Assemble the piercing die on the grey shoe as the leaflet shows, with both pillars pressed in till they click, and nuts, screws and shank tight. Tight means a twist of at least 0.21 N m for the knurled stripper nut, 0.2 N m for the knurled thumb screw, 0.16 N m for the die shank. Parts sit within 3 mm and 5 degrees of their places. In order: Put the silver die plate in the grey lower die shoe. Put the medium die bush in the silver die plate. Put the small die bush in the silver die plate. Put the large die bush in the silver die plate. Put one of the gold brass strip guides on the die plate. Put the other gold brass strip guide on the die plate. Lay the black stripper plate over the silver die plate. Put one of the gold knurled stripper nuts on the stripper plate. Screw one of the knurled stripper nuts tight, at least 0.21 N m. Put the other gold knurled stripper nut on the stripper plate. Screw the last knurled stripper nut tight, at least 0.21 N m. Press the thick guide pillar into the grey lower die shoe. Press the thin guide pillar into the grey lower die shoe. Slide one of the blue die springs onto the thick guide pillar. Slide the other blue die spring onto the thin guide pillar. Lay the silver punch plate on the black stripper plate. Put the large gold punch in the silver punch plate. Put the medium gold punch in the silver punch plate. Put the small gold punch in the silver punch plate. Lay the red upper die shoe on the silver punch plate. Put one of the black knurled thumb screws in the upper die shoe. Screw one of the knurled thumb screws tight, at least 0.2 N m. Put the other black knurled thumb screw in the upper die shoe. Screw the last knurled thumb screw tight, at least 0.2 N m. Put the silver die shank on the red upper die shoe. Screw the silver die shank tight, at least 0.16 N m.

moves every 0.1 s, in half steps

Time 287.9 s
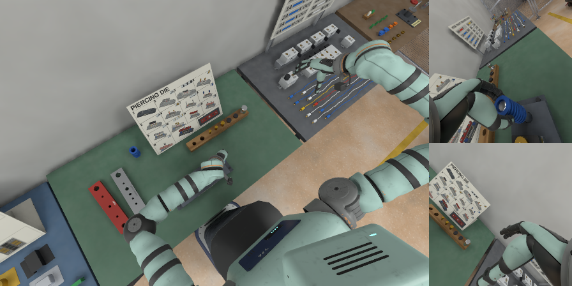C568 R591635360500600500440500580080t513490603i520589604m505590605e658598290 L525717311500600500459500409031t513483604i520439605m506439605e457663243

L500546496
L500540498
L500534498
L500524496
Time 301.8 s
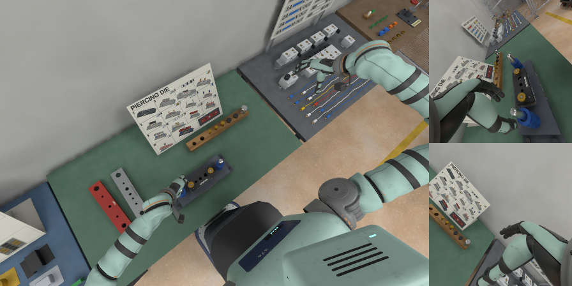C568 R591635360500600500440500580080t513490603i520589604m505590605e658598290 L481705279500600500459500409046t513490605i520432605m505431605e432656196

hold
hold
hold
B500504499
B499516498
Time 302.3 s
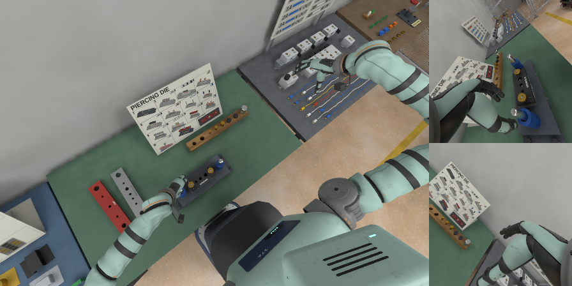C568 R591635360500600500440500580080t513490603i520589604m505590605e657598290 L481705279500600500459500409046t513490605i520432605m505431605e432655196

B499529496
B499534495
B499529496
B499516498
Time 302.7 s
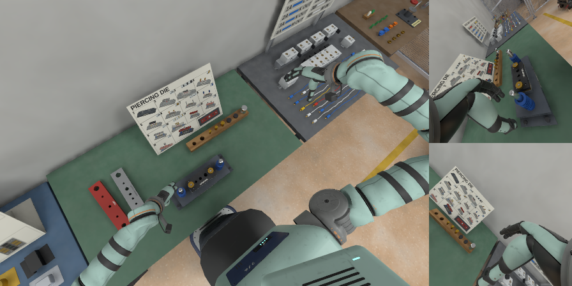C568 R581634350501600501441500581080t513490603i520589604m505590605e648598281 L470705270500600500458500409046t513490605i520432605m505431605e422655188

hold
hold
hold
hold
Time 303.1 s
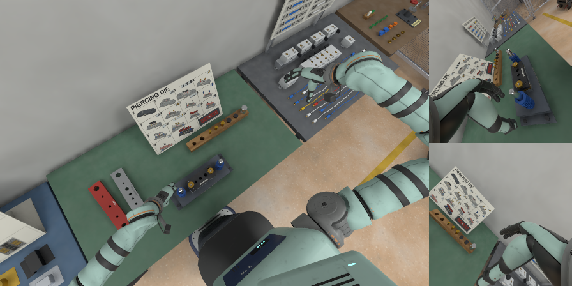C568 R583636352500600500442500581080t513490603i520589604m505590605e648598280 L472705272499600500458499409046t513490605i520432605m505431605e421655189

hold
hold
hold
hold
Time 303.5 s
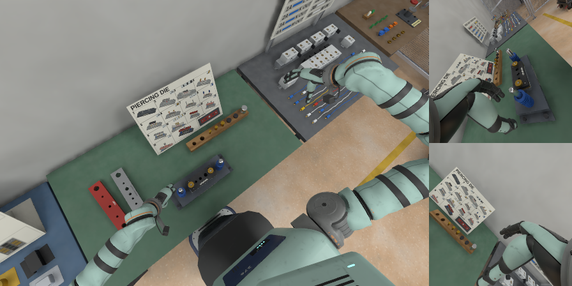C568 R581634350501600500441500581080t513490603i520589604m505590605e648598280 L470705270500600500458500409046t513490605i520432605m505431605e421655188

hold
L496486504500502500500t500502500i500498500m500498500
L478480504500508500500t500507500i500492500m500492500
L450486506500514500500t500512500i500487500m500487500
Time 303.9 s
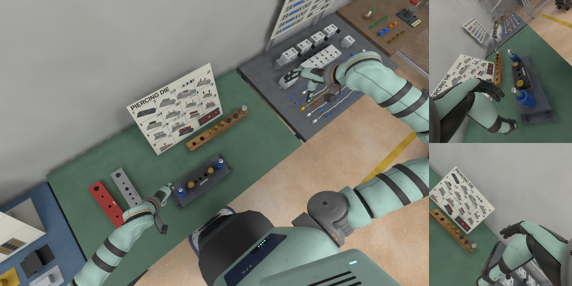C568 R583635351500600500442500581080t513490603i520589604m505590605e648598280 L469703272500600500456500410051t513492605i520429605m506429605e420653188

L426496509500520500500
L414508513500524500500
L410520515500526500500
L412530515500526500500
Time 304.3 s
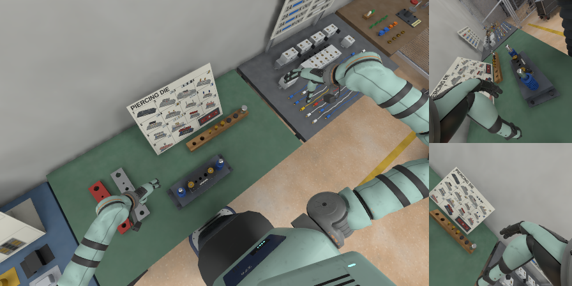C568 R582635350500600500441500581080t513490603i520589604m505590605e648598280 L451705275500600500441500419071t513502605i520419605m506418605e420652187

L418536515500526500500
L422544513500524502500
L424552511502522502500
L430560509502520502500
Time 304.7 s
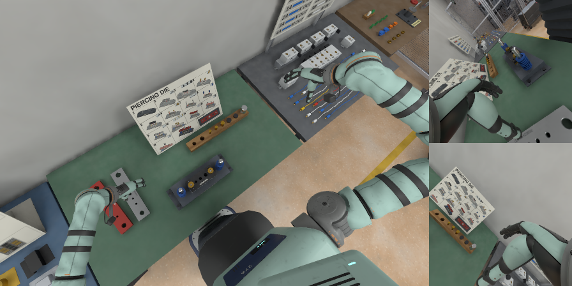C568 R582635351500600500442500581080t513490603i520589604m505590605e648598280 L433715278501600500427501432072t513503605i520419605m506418605e422659193

L440568509500516502500
L456572508500512504500
L470570504500510504500
L484554500
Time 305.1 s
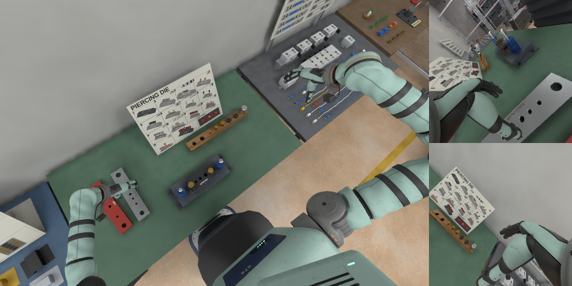C568 R582635351500600500442500581080t513490603i520589604m505590605e648598280 L422731280501600500420501440072t513503605i520419605m506418605e428668203

L496536498
L500518498
hold
hold
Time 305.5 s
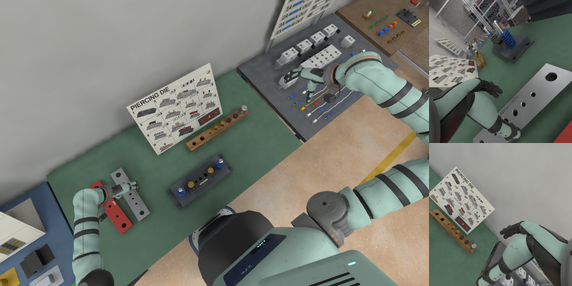C568 R582635350500600500441500581080t513490603i520589604m505590605e648598280 L422737280500600500420500440072t513503605i520419605m506418605e430671206

hold
L498504498
L496512496t500497500i500503500m500503500
L496522496502502500500t500495500
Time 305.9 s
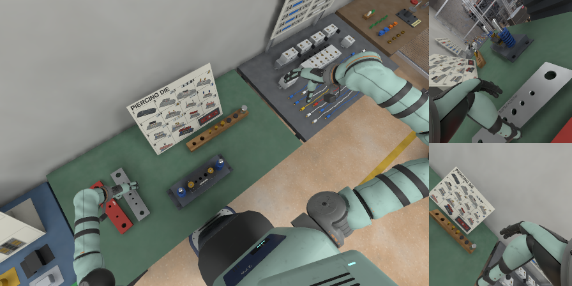C568 R582635351500600500442500581080t513490603i520589604m505590605e648598280 L421738280500600500420500440071t513502605i520419605m506419605e431671206

L496528496t500482501i499509501m500509500
L498526496t500498500i500502500m500502500
L500518496t500502500
L502510498t500507499
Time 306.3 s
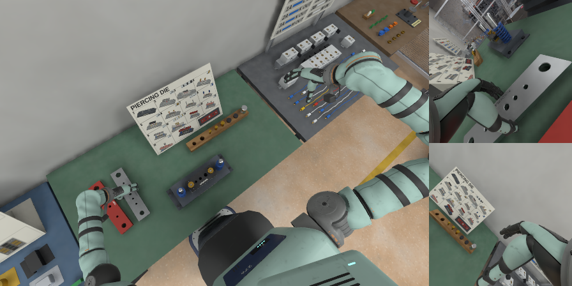C568 R582635350500600500441500581080t513490603i520589604m505590605e648598280 L421744279500600500419500441060t513496605i520424605m505423605e433674209

hold
Lt500502500
Lt500498500i500503500m500503500
Lt500495500i500505500m500505500
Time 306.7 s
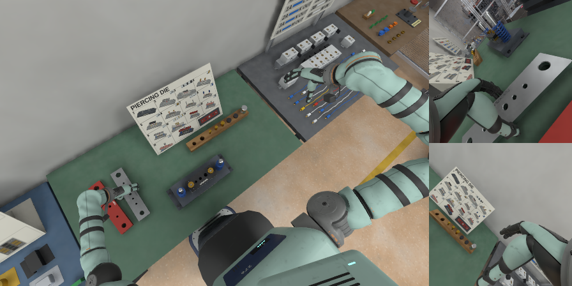C568 R582635351500600500441500581080t513490603i520589604m505590605e648598280 L421745280500600500420500441062t513499605i520424605m506424605e433675209

Li500505500m500505500
Lt500495500i500505500m500505500
Lt500495500i500501500m500502500
Lt500492500i500504500m500504500
Lt501474497i499513499m500512498
Lt503459489i498521497m499520495
Lt504456486i498523496m499522494
Lt504455486i498525496m499523494
Lt504456485
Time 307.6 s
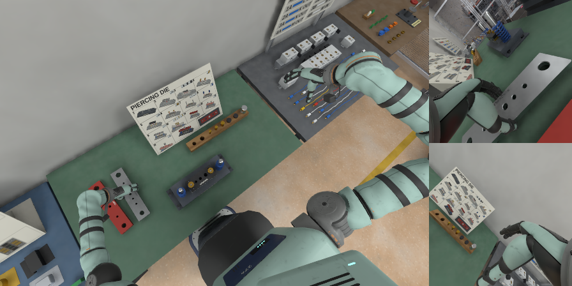C568 R582635350500600500441500581080t513490603i520589604m505590605e648598280 L420745279500600500419500441051t513492605i520428605m505428605e433675209

Lm500524494
hold
L500494498
L502482498
L504466498
L510440500500504500500
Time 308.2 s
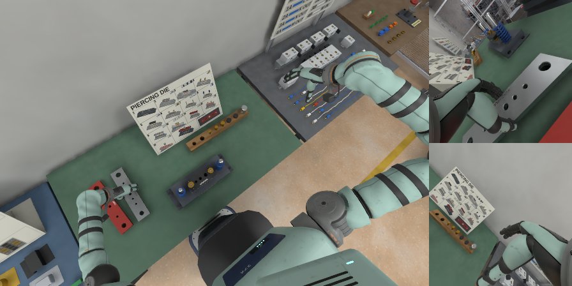C568 R581635351500600500441500581080t513490603i520589604m505590605e648598280 L421743280500600500420500441051t513492605i520428605m506428606e432674207

L522420502500512500500
L542400504500522500500e478458494
L558398508500530500500e482456504
L566412511500534498500e490462518
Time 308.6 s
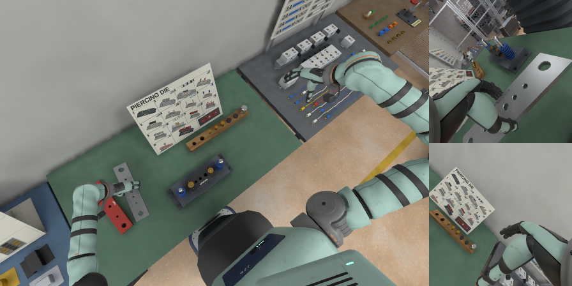C568 R582634350500600500442500581080t513490603i520589604m505590605e648598279 L428725281499600500411499453051t513493605i520429605m506429606e427666204

L568430513500536498500e500474528
L568440515500536498500e504476534
L570446513500536498500e508480538
L570454511500538500500e512484540
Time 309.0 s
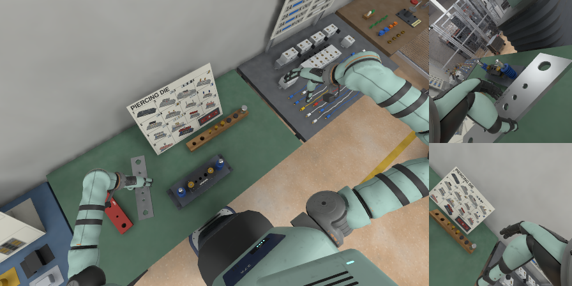C568 R582635351500600500442500581080t513490603i520589604m505590605e648598280 L443715284499600500402499479051t513493605i520429605m506429606e428661210

L570458511500538500500e516484544
L570460511500536498500e518484546
L570462511500536498500e520484548
L568466511500536500500e524486548
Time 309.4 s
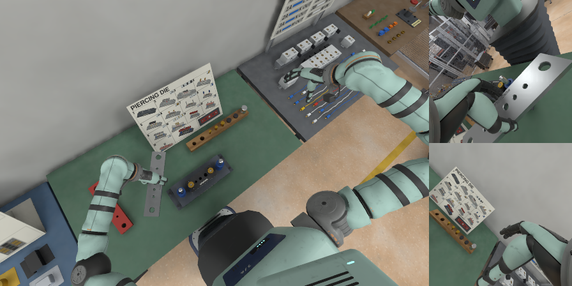C568 R582635351500600500442500581080t513490603i520589604m505590605e648598280 L458708287499600500400499507051t513493605i520429605m506429606e431659219

L568470509500536500500e528486550
L568472509500536500500e532486550
L566474509500536500500e536488552
L566476509500536498500e540488552
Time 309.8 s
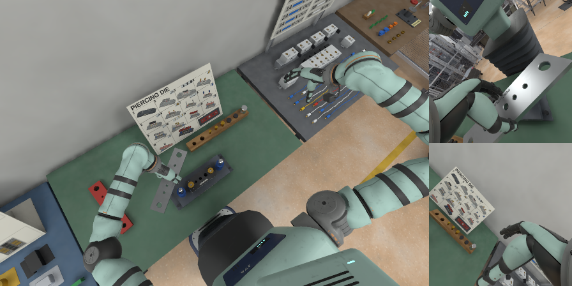C568 R582635351500600500442500581080t513490603i520589604m505590605e648598280 L472704289499600500406499534051t513493605i520429605m506429606e438657229

L568478509500536498500e542486550
L568480509500536500500e546486548
L566484509500536500500e552490548
L566486509500536500500e556490546
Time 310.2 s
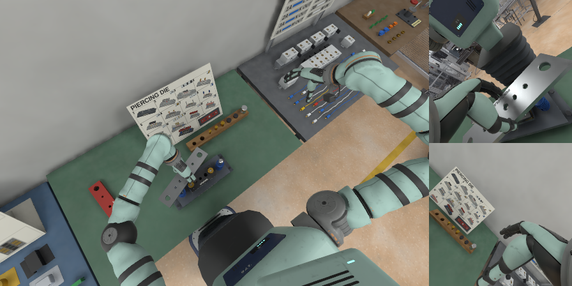C568 R582635351500600500442500581080t513490603i520589604m505590605e648598280 L487702292500600500419500559051t513493605i520429605m506429606e448655240

L564492507500536500500e560492545
L560498507502532500500e560498541
L552502504502528500500e556498532
L536510502500520500500e544502520
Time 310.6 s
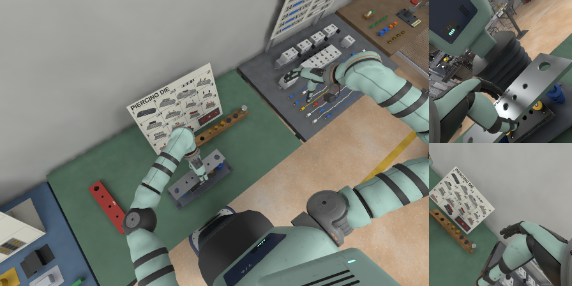C568 R582635351500600500442500581080t513490603i520589604m505590605e648598280 L500704295500600500437500577051t513493605i520429605m506429606e460655248

L520512500502512500500e530506514
L508504496e512504506
Le506498504
hold
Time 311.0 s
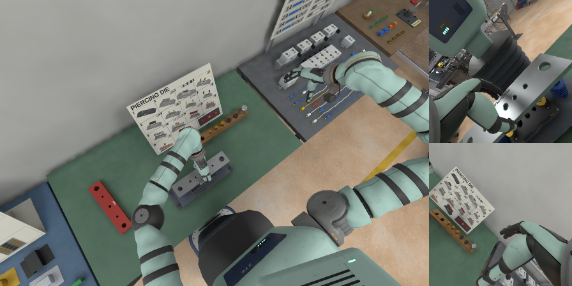C568 R582635351500600500442500581080t513490603i520589604m505590605e648598280 L503708295500600500441500581051t513493605i520429605m506429606e464656250

L500488496500500500500
hold
hold
hold
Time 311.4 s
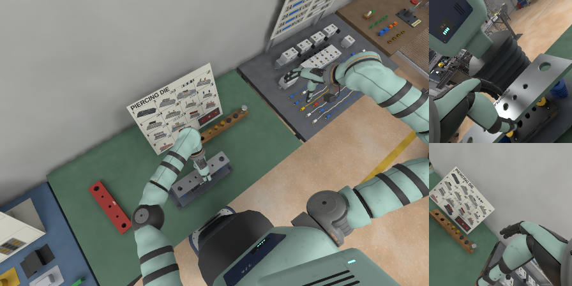C568 R582635351500600500442500581080t513490603i520589604m505590605e648598280 L503707295500600500441500581051t513493605i520429605m506429606e464656250

hold
hold
L500488494
L500488494
hold
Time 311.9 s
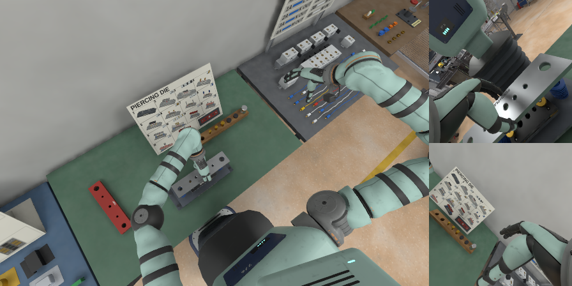C568 R582635351500600500441500581080t513490603i520589604m505590605e648598280 L503707295500600500441500581051t513493605i520429605m506429606e464656250

hold
L498494494502500498500
L498500492
L498504492502500498500
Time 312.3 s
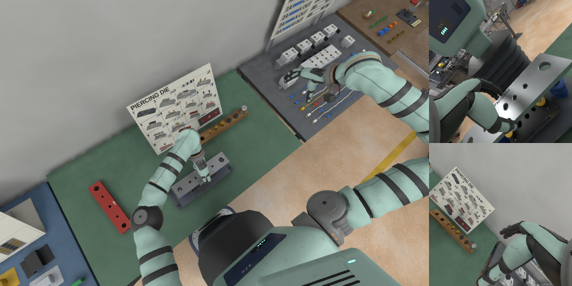C568 R582635351500600500442500581080t513490603i520589604m505590605e648598280 L503709295501600501441500581051t513493605i520429605m506429606e463657249

L500504494
L500504496
L502506496
L500518496
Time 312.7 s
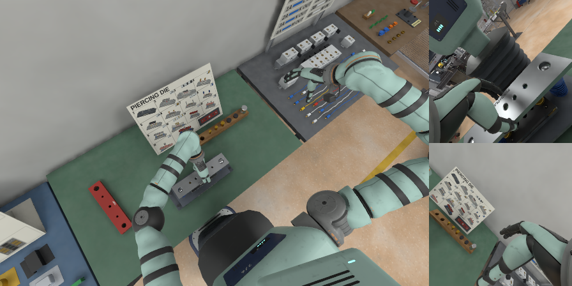C568 R582635351500600500442500581080t513490603i520589604m505590605e648598280 L503713295501600501441500581051t513493605i520429605m506429606e464660248

L500528496
L500528496
L500522494
L500514494
